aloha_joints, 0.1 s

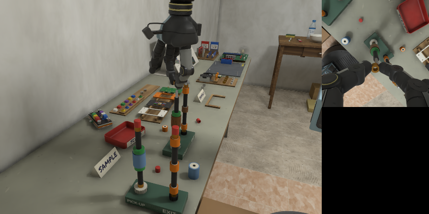R joints -33 16 -3 122 -3 41 64, 522 262 269, 5 -2 -100, 86 -51 6, 10, tips 0 -18 175, 30 103 172, 0 15 178, -30 103 172. Torso joints 528. Camera 180 830 499, 51 -74 -43, -82 -57 0
[-0.579, 0.279, -0.044, 2.121, -0.053, 0.708, 1.109, 0.07, 0.000, -0.018, 0.175, 0.030, 0.103, 0.172, 0.000, 0.015, 0.178, -0.030, 0.103, 0.172, 0.528]

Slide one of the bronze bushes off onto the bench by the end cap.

[-0.627, 0.313, -0.031, 2.074, -0.059, 0.726, 1.173, 0.00, 0.000, -0.010, 0.172, 0.030, 0.097, 0.175, 0.000, 0.001, 0.172, -0.030, 0.095, 0.175, 0.527]
